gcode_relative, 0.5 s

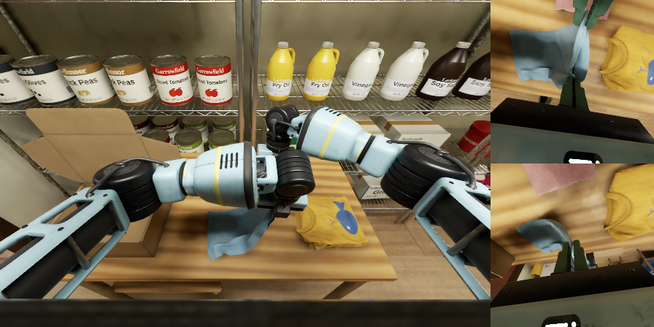R 501 -82 974, -25 8 -97, -5 -100 -7, 8. L 397 -82 971, 22 5 -97, -5 -100 -6, 2. Base. Head 0 44. Camera 106 0 1439, 72 0 -69, 0 -100 0

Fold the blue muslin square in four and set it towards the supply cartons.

T1 G91 G1 X3.3 Y13.1 Z53.7 A1.7 B0.4 C-8.0 S7.3
T2 G91 G1 X5.6 Y28.3 Z54.2 A2.0 B-1.0 C-8.8 S0.0
